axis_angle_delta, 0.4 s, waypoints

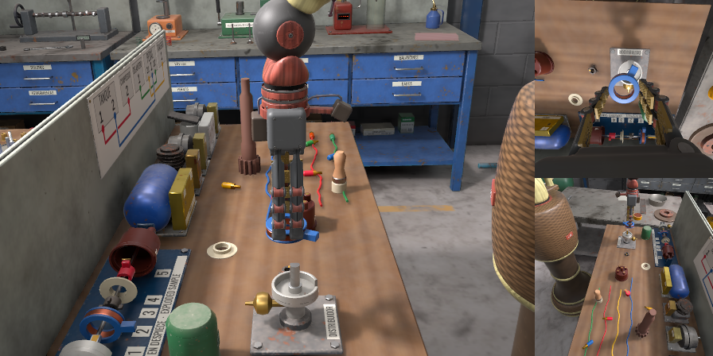R 508 257 996, 1 0 -100, -37 93 -1, 62. Camera 278 955 1391, 32 -85 -41, -94 -33 -3

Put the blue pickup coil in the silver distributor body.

position: -1.4 2.1 -6.4; rotation: 0.00 0.01 1.00 23.1; gripper: 5.0
